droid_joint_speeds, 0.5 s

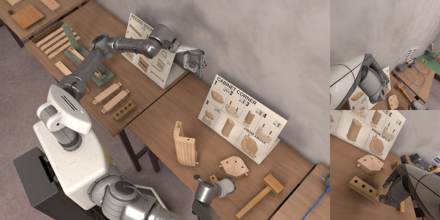R joints 52 67 -110 118 -4 -57 120, 501 -301 73, 0 0 -100, 99 -12 0, 11, tips 15 32 134, 17 70 136, 7 47 80, -11 44 71. L joints 57 53 -34 119 76 -57 75, 627 47 520, -19 -74 -64, -97 25 0, 0, tips 22 -47 87, 19 -51 134, 7 -47 80, -11 -43 72. Torso joints 835. Camera 145 -606 1572, 21 48 -85, 83 -55 -10

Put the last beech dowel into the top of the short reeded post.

[-0.10, -0.07, 0.03, -0.14, -0.07, 0.05, 0.03, 0.90, 0.000, 0.000, 0.000, 0.000, 0.000, 0.000, 0.000, 0.000, 0.000, 0.000, 0.000, 0.000, 0.00, 0.00, 0.00, 0.00, 0.00, 0.00, 0.00, 1.00, 0.000, 0.000, 0.000, 0.000, 0.000, 0.000, 0.000, 0.000, 0.000, 0.000, 0.000, 0.000, 0.000]
